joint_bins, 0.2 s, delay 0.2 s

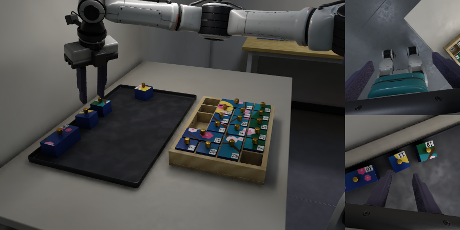R joints 74 72 -59 52 63 -92 60, 432 -733 114, 3 -27 -96, -99 -10 0, 44. L joints 137 4 -88 85 -44 98 -95, 301 -53 363, 0 0 -100, 0 -100 0, 128. Torso joints 365. Base. Camera 698 57 484, -50 -72 -48, -82 57 -1

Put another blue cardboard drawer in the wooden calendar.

127 125 127 120 128 133 126 87 128 128 128 128 128 128 128 255 128 128 128 128
